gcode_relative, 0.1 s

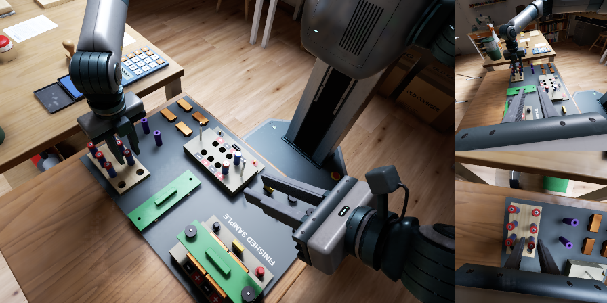R 710 -167 64, 0 0 -100, -100 -3 0, 34. L 615 169 252, 3 -84 -54, -100 -3 0, 34. Camera 825 264 662, -44 -37 -82, -73 68 8

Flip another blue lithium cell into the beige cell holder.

T1 G91 G1 X0.2 Y0.0 Z-0.6 A0.0 B0.0 C0.0 S0.0
